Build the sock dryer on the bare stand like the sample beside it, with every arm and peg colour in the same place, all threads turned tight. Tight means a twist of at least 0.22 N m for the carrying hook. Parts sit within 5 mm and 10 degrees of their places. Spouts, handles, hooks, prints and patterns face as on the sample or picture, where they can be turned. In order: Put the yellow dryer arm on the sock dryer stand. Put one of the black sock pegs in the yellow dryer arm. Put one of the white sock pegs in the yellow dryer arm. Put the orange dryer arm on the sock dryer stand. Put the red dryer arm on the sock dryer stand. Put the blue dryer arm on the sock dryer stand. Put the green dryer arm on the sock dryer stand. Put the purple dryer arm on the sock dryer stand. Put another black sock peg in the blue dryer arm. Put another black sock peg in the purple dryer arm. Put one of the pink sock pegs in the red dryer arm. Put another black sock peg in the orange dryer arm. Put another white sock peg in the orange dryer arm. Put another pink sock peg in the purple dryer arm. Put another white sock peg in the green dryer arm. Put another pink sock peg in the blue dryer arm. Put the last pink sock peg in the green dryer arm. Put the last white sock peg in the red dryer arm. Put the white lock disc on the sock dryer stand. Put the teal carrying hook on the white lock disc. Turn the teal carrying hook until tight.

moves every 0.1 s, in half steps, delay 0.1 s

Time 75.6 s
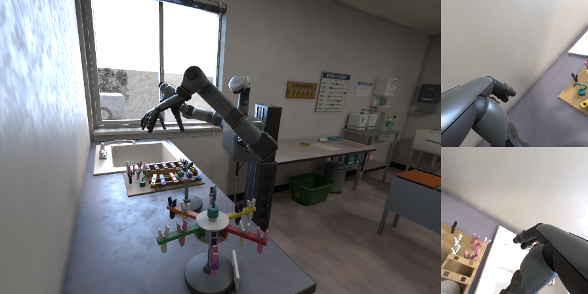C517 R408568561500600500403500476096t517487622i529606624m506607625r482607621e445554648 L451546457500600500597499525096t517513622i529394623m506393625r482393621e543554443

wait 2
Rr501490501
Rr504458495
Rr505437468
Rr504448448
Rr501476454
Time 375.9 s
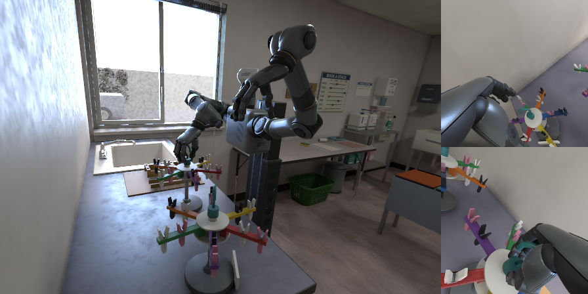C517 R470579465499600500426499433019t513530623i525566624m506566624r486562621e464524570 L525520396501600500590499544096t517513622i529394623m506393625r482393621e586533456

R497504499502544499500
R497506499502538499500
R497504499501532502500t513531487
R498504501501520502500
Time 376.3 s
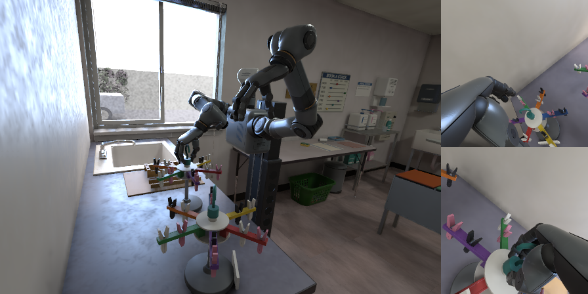C517 R470579465500600500409500458019t512530622i525565624m506566624r486562621e470525564 L525520396501600500590499544096t517513622i529394623m506393625r482393621e586533456

Rt515530488
hold
hold
Rt512523492i499486496m500492497
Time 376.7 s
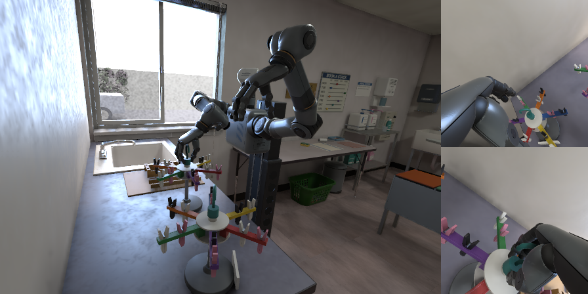C517 R470579465499600500407499464019t513530623i525566624m506566624r486562621e472525563 L525520396501600500590499544096t517513622i529394623m506393625r482393621e586533456

R497502499t504508498i499495499m500497499
Rt500499500i500501500m500501500r500501500e506494499
Rt500499500r500502500
R500500500t500499500i500502500m500502500r500503500
R502494499t501499500i500502500m500503500r500503500
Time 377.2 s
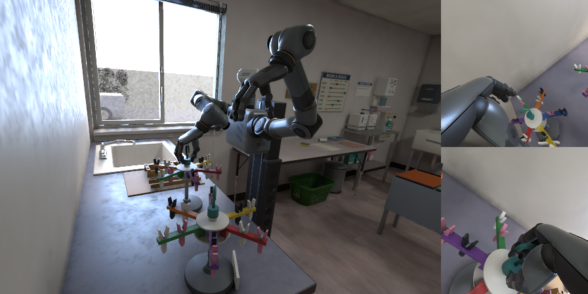C517 R470579465499600501406499465023t511527623i525567625m506567624r486563621e473524563 L525520396501600500590499544096t517513622i529394623m506393625r482393621e586533456

R502476499500500500500t501494500i501506500m500506500r499507500
R501454502498498501500t504487500i501511500m500511500r499511500
R501432502t504483500i501515500m500515500r499516500
R501418502501498502500t503483500i502517500m500517500r499514500
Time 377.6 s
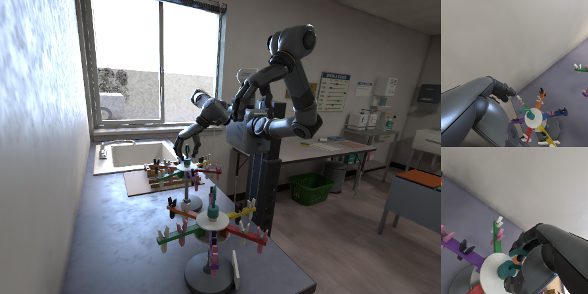C517 R470572465499600500406499465040t514519623i526576625m506576625r485572621e473522563 L524520396501600501590499544096t517513622i529394623m506393625r482393621e586533456

R496404506501492502500t502487501r499514500e511460512
R490402516500484500500m500506500r499510500e494456528
R474430551502472499500t501497500e449464567
R455464588502462499500e410478605
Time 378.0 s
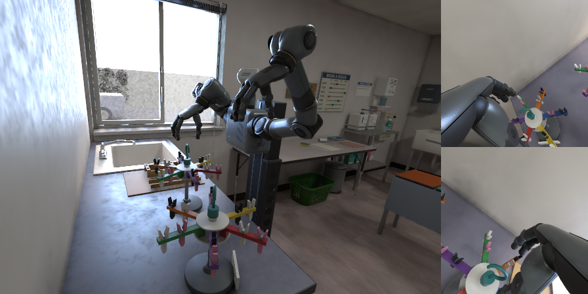C517 R469552468498600500410498456070t517503624i527590625m506590625r484589622e474514567 L525520396500600501590499544096t517513622i529394623m506393625r482393621e586533456

R445484607499458498500e401494627
R445490611501456497500e414508631
R447492608502454499500e432518631
R452494603502456499500e449524629
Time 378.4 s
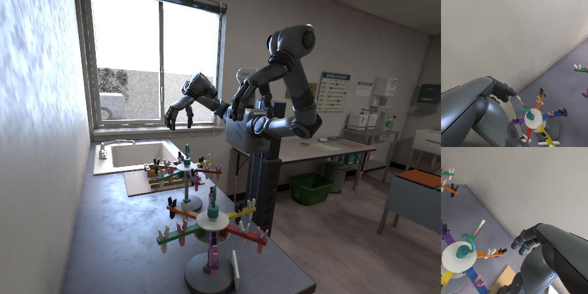C517 R457548491498600500429499430070t517503623i528590625m506590625r484590621e455512592 L524520396501600500590499544096t517513622i529394623m506393625r482393621e586533456

R454496600501458497500e465528621
R455494593501460497500e478528610
R460494584502466499500e488526591
R466498569502472499500e496520572
